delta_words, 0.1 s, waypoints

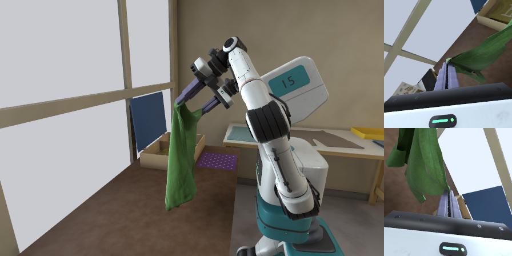R 38 211 1017, -77 64 2, -46 -57 69, 3. L -43 113 771, -70 68 21, 64 47 61, 3. Base. Camera 631, 0 27 96, 100 0 0

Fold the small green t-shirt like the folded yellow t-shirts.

R right 8 up 19 near 1 tipnear 1 tipleft 1 open 1 L right 6 up 1 near 5 tipleft 1 open 2 B500500500
